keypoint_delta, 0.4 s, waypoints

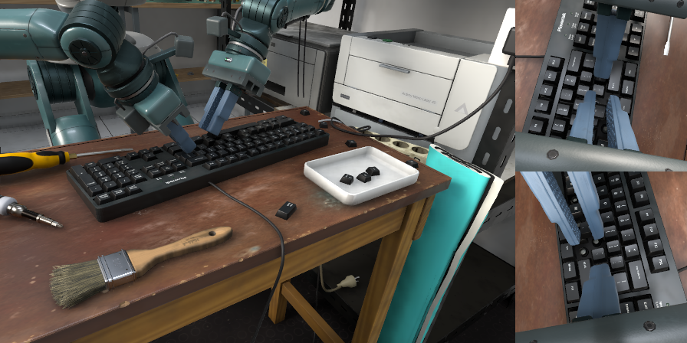R -97 254 533, 44 82 37, 65 0 -76, 0. L -62 234 570, -38 83 -42, -64 9 76, 14. Base. Camera 289, 3 49 87, 100 -7 0

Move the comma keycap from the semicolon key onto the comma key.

R500505501499500499499500499 L513504517493497507487502514 B500500499
